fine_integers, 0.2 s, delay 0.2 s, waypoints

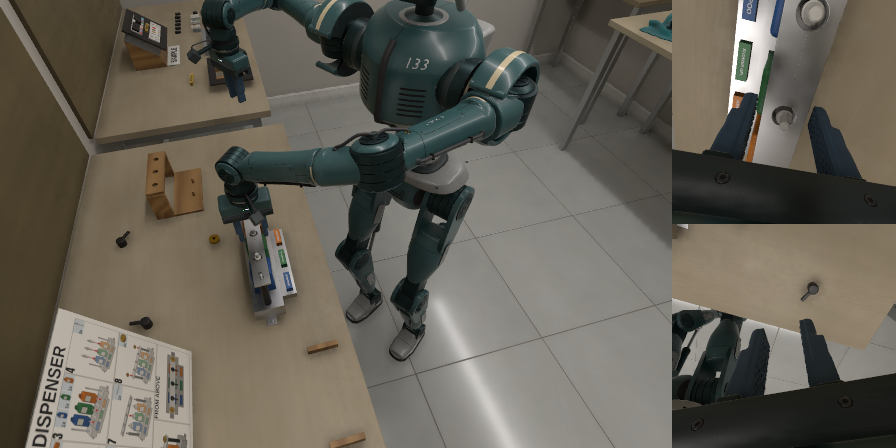R 260 -410 1112, -1 1 -100, 0 -100 -1, 28. L 475 -101 964, -1 -1 -100, 87 -50 0, 46. Base. Camera 771 486 1687, -47 -48 -74, -70 71 -2
25957,-41041,111221,-31353,20,139,2816,47473,-10103,96431,27173,15737,-187,4555,0,0,0

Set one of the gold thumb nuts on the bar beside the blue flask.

27012,-40466,110216,-31406,106,216,5216,47429,-10096,98090,27236,15664,-37,4555,17,11,1
